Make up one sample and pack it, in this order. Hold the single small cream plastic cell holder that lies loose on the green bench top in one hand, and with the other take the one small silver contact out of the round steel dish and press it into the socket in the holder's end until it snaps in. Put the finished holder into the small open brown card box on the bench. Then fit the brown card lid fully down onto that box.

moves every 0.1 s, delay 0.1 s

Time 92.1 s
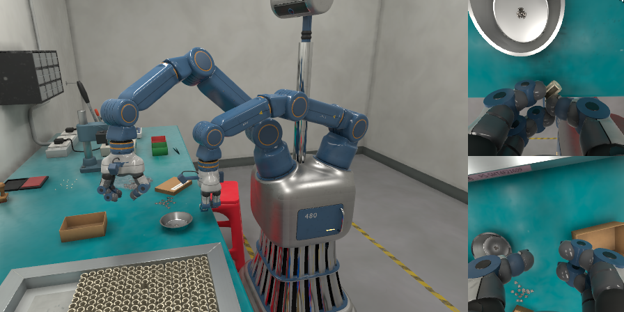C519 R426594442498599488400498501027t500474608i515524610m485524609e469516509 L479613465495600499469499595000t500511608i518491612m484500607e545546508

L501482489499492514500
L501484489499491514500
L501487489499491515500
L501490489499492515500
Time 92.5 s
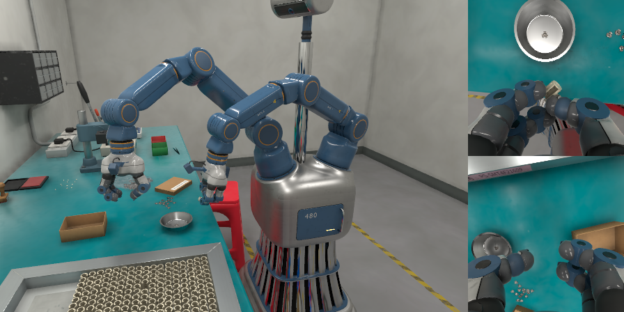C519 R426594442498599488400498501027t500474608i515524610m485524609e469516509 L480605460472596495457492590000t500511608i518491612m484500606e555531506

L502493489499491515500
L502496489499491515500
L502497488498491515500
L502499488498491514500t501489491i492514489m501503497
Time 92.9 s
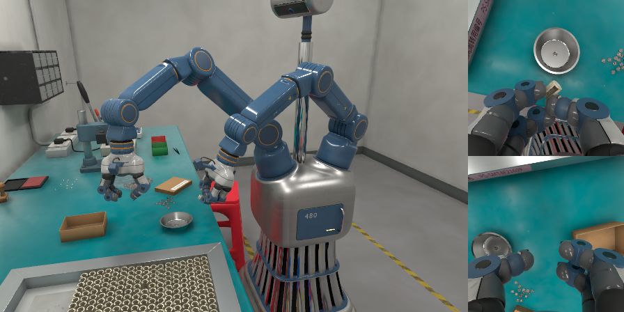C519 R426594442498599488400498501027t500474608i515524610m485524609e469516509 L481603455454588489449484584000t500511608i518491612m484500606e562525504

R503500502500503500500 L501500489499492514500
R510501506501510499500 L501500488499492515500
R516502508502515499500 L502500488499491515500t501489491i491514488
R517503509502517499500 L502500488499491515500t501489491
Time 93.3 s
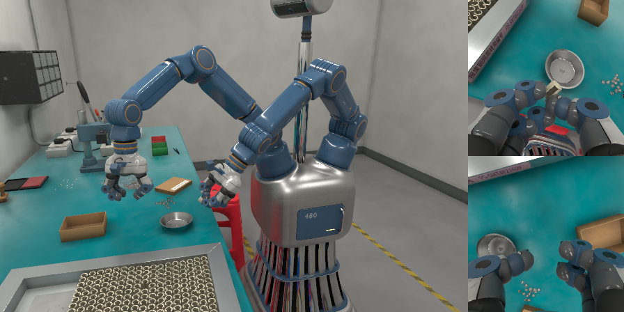C519 R429595444498599489401499511027t500474608i515524610m485524609e471514510 L481603450438576480443473577000t500511608i518491612m484500606e570523499

R517503510502518498500 L502501488498491515500t501489491
R518502509502518498500 L502501488498491515500t501489491
R518502509502517498500 L501501489499491515500t502489491
R517503509502517498500 L501500489499492515500t502489491i491514488
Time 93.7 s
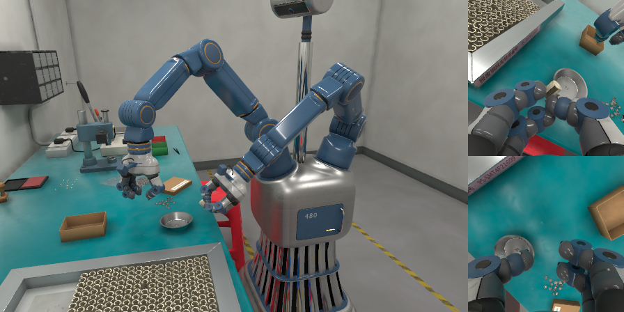C519 R438596448498600493409500540027t500474608i515524610m485524609e477508510 L482604444425557468440460569000t500511608i518491612m484500606e583530486

R517503510502518499500 L501500488498492515500t502489491
R518504510502518499500 L502500488498491515500t502489491i490514488
R518505509501517498500 L502501489499491515500t502489491
R518508509502517498500 L501501488499491515500t502489491
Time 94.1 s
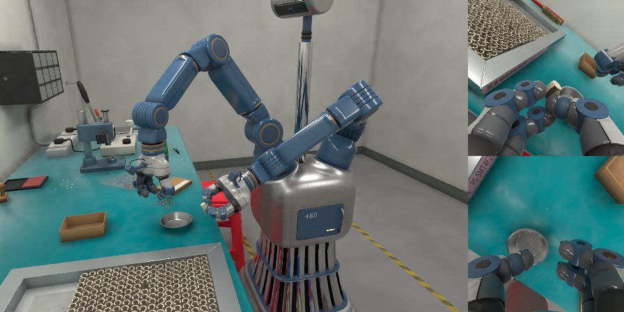C519 R446598453498600496423501564027t500474608i515524610m485524609e482505511 L483604439419539456441447561000t500511608i518491612m484500606e592543476

R519514509502516498500 L500501488499491515500t502489491
R519520508501514499500e498502501 L500501489498492515500t502489491
R516524507501511499500 L501500491498493513500t502489491
R512523505501507499500 L501500495t502489491
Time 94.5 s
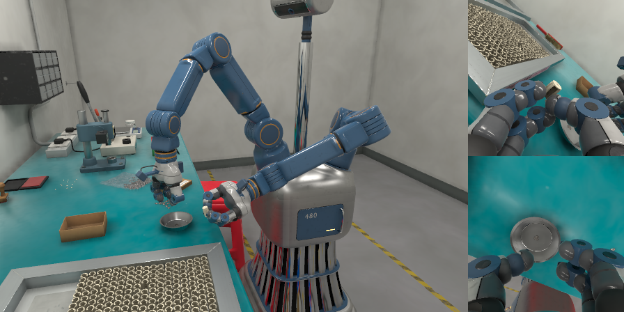C519 R454606456500600499439501579027t500474608i515524610m485524609e482505512 L483604434419520445446436555000t500511608i518491612m484500606e596559471

R509519502501504499500 L500500499500499502500t502489491
R506514502500503500500 Lt502489491i489515488
R504509501500502500500 Lt502489491
R502504501 Lt502489490i489515487
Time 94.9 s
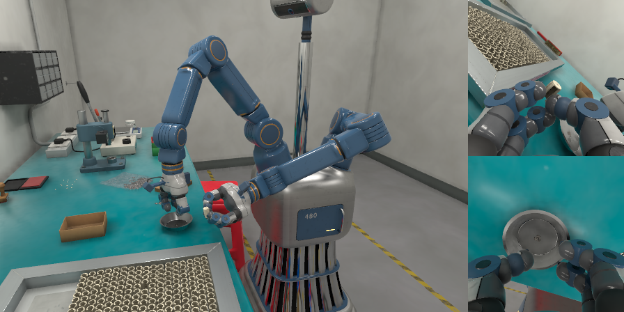C519 R457613457501600500443500582027t500474608i515524610m485524609e479507510 L483604433419519444447435555000t500511609i517491612m484500606e596560471

R500501500 Lt502489490
Lt502489490
Lt502489490
Ri500494501m500494501 Lt502489490
Rm500511504 Lt502489490
Ri500494501m500512504 Lt502489490
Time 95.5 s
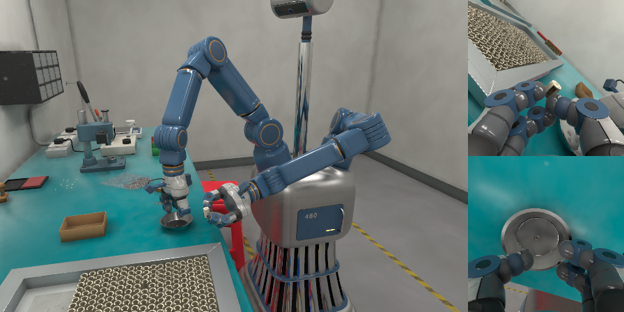C519 R457613457501600500443500582025t500474608i515522610m485522610e479507510 L483604433419519444447435555000t500511609i517491612m484500606e596560471

Ri500493500m500512504 Lt502489490
Ri500493500m500513503 Lt502489490
Ri500493500m500513502 Lt502489490
Ri500493499m500513501 Lt502489490
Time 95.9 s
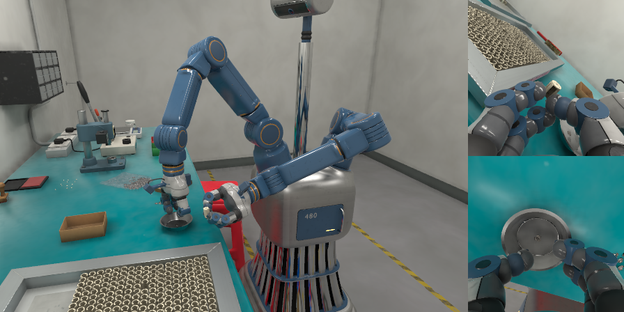C519 R457613457501600500443500582028t500474608i515516611m485535615e479507510 L483604433419519444447435555000t500511609i517491612m484500606e596560471

Ri500493499m500514500 Lt502489490
Ri500493499m500514500 Lt502489490i489515486
Ri500493499m500514499 Lt502489490
Ri500494499m500514498 Lt503489490
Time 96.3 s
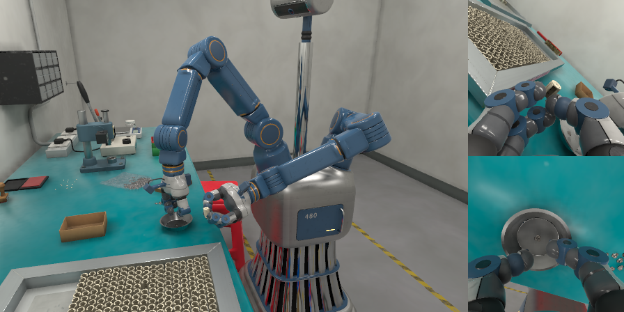C519 R457613457501600500443500582033t500474608i515507611m485552616e479507510 L483604433419519444447435555000t500511609i517491612m484500606e596560471

Ri500494498m500514497 Lt503489490
Ri500494498m500514496 Lt503489490
R500502500i500494498m500511497 Lt503489490
R500506500i500494498m500509497 Lt503489490
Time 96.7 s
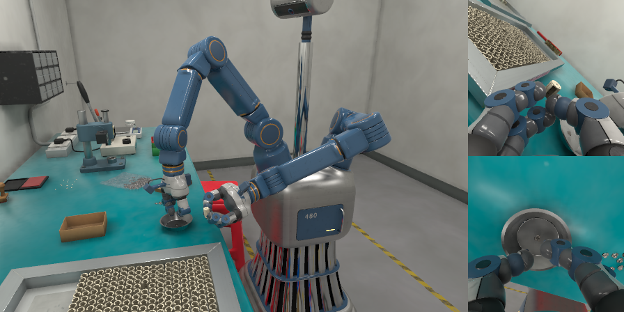C519 R457614457501600500443500582037t500474608i515501609m485568613e479507510 L483604433419519444447435555000t500511609i517491612m484500606e596560471

R500510500i500494497m500507498 Lt503489490i488515486
R500510500i500494497m500506498 Lt503489490
R500508500i500494497m500505499 Lt503489491
R499506500i500494497m500504499 Lt503489490
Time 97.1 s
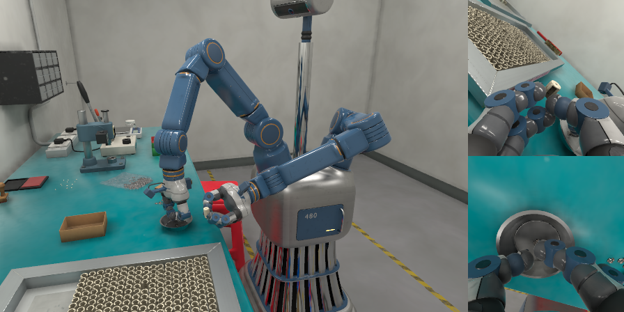C519 R457618457501600500443500582038t500474608i515495607m485576611e477509508 L483605433419519444447435555000t500511609i516491612m484500606e596560471

R500505500i500496498m500504498 Lt503489490i489515486
R500504500i500499500m500505498 Lt503489490
R500502501i500501502 Lt503489491
Lt503489491i490516486
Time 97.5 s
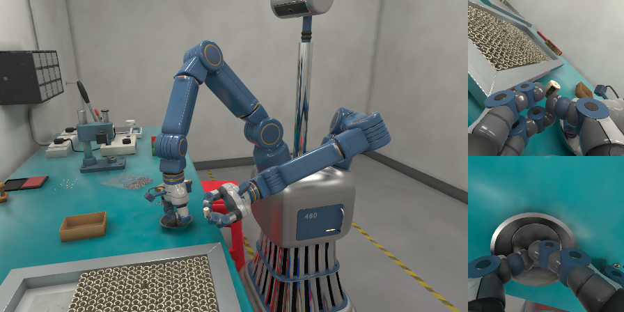C519 R457620457501600500443500582039t500474608i515491605m485581609e476510508 L483604433419519444447435555000t500511609i516490613m484500606e596560471

Ri500501502 Lt503489491
R500500500i500501502 Lt503489491
Ri500501502 Lt503489491
Ri500502503 Lt503490491
R500500500i500502503 Lt503490491
R500501500i500503503 Lt503490491
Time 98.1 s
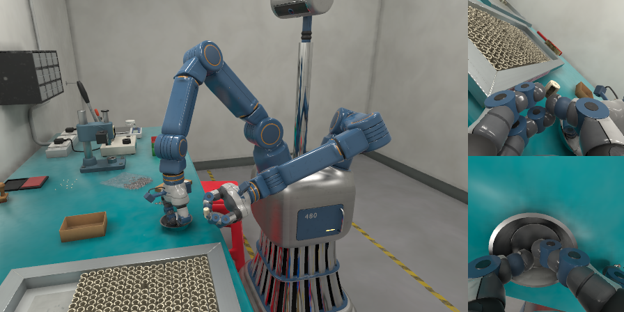C519 R457620457501600500443500582041t500474608i515494610m485583608e476510508 L483604433419519444447435555000t500511609i516490613m484500606e596560471

Ri500504504 Lt503489491
Ri499507505 Lt503489491i490516485
Ri499510507 Lt503489491
Ri500513508 Lt503489491
Ri500503503 Lt503489491
Ri501504503 Lt503489491
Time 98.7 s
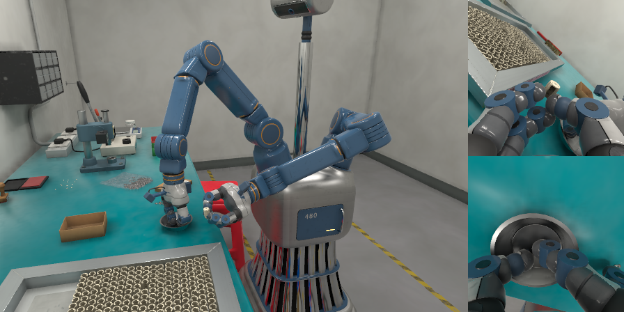C519 R457620456500600499443501582042t500474608i515494611m485583608e476510508 L483604434419519444447435555000t500511609i516490613m484500606e596560471

R500502502 Lt503489491
Ri502502501 Lt503489491
R500501501i501502501 Lt503489491
Lt503489491
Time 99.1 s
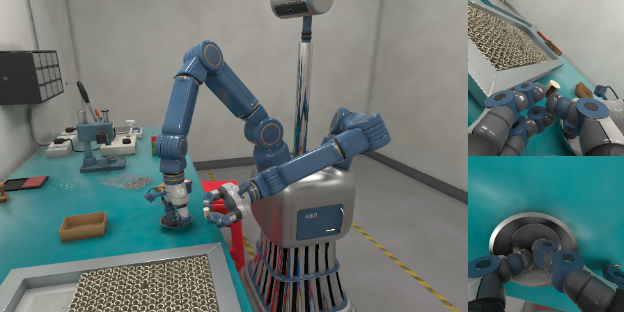C519 R457620457501600500443501582041t500474608i516493611m485583608e476510508 L483604434419519444447435555000t500511609i516490613m484500606e596560471

Ri500502501 Lt503489491
Rt500502501 Lt503489491
Ri499502502 Lt503489491
Ri499502502 Lt503489491
Rt500502501 Lt503489491
Lt503489491
Rt500502501 Lt503489491
Lt503489491
Rt500502501 Lt503489491
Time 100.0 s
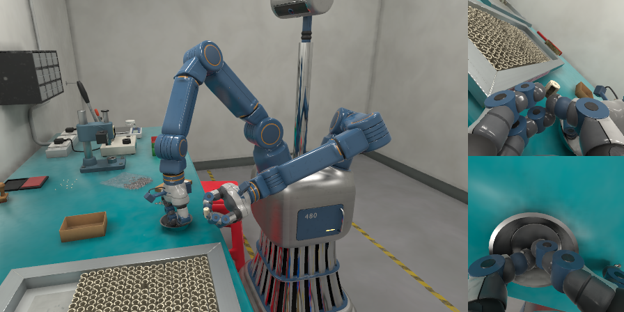C519 R457620457501600500443501582038t500478610i515493611m485583608e476510508 L483604433419519444447435555000t500511609i516490613m484500606e596560471

Ri500502501 Lt503489491
Rt500502501 Lt503489491
Lt503489491
Rt500502501 Lt503489491
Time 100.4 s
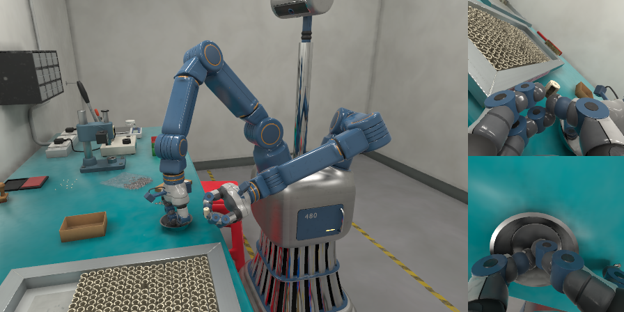C519 R457620457501600500443501582036t500479610i515493611m485583608e476510508 L483604433419519444447435555000t500511609i516490613m484500606e596560471

Lt503489491
Rt500502501 Lt503489491
Lt503489491
Lt503489491
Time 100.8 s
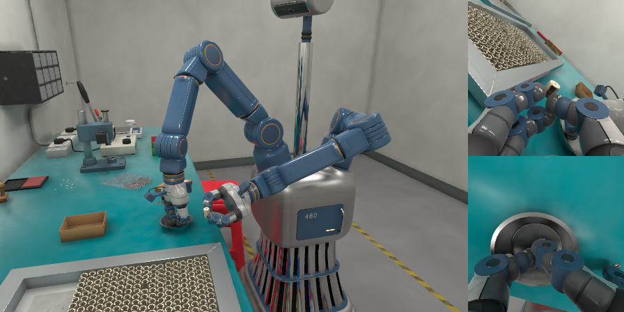C519 R457620457501600500443501582035t500481611i515493611m485583608e476510508 L483604434419519444447435555000t500511609i516490613m484500606e596560471

Rt500501500 Lt503489491
Ri500502501 Lt503489491
Lt503489491
Rt500500501 Lt503489491
Rt500499502 Lt503490491
Rt500500501 Lt503490491
Lt503489491
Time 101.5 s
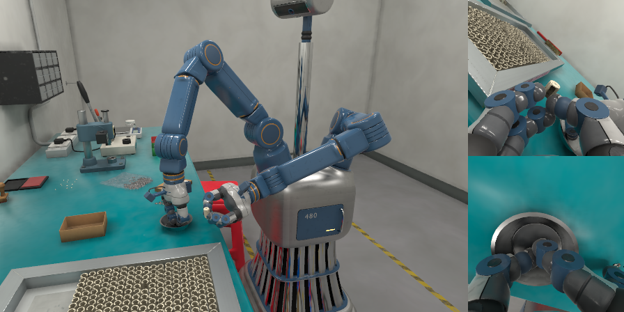C519 R457619457501600499443501582035t500481612i516494612m485583608e476510508 L483604434419519444447435555000t500511609i516490612m484500606e596560471

Lt503489491
Lt503489491
Lt503489491
Lt503489491
Lt503489491
Lt503489491
Lt503490491
Lt503490491
Lt503489491
Lt503489491
R500500501 Lt503489491
R500497501 Lt503489491
R500494501 Lt503489491
R500493500 Lt503489491
R500493500 Lt503490491
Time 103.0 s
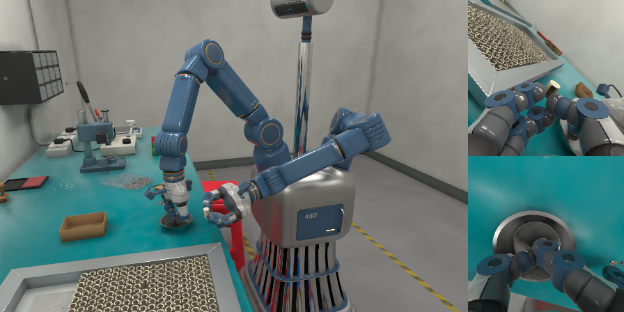C519 R457617457501600500443501582035t500481612i516494612m485583608e477509508 L483604434419519444447435555000t500511609i516490612m484500606e596560471

R500492500 Lt503490491
R500491500 Lt503489491
R500493500 Lt503489491
Lt503489491
